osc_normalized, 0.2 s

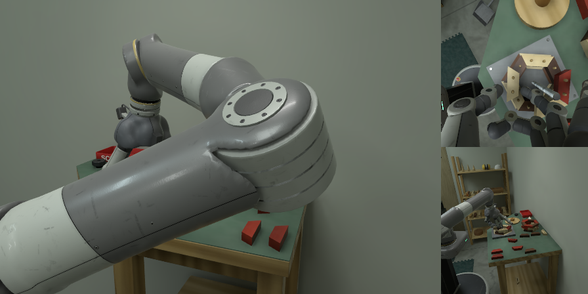R 425 134 63, 5 25 -97, 98 -19 0, 34, tips 0 -35 176, 30 126 155, 0 22 178, -30 -25 119. Camera -18 -446 336, 76 60 -25, 62 -78 1

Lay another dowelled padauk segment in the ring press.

[0.000, 0.000, 0.000, 0.000, 0.000, 0.000, 0.58, 0.000, 0.008, 0.000, 0.000, 0.000, 0.000, 0.000, 0.000, 0.000, 0.000, 0.000, 0.000]
